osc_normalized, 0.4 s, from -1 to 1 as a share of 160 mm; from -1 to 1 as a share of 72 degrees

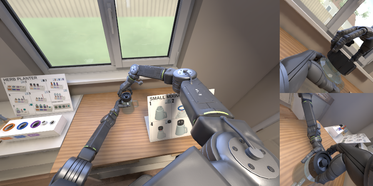R 601 -194 959, -1 -2 -100, 12 99 -2, 68, tips 12 -1 105, 20 79 105, 5 79 105, -8 34 54, -18 33 50. L 602 -193 894, 1 -100 -7, -100 -1 -1, 81, tips 13 10 103, 18 -83 105, 3 -85 106, -10 -86 103, -23 -88 86. Base. Head -29 43. Camera 127 -42 1433, 64 -36 -68, -49 -87 0

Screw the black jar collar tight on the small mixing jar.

[-0.001, -0.001, -0.007, -0.001, 0.003, -0.552, -0.29, 0.002, 0.028, 0.002, -0.004, -0.022, 0.003, 0.002, -0.020, 0.000, 0.000, 0.000, -0.016, 0.003, 0.002, -0.016, 0.000, 0.000, 0.000, 0.000, 0.000, 0.000, -0.64, 0.000, 0.000, 0.000, 0.000, 0.000, 0.000, 0.000, 0.000, 0.000, 0.000, 0.000, 0.000, 0.000, 0.000, 0.000, 0.000, 0.000, 0.000, 0.000, 0.000]
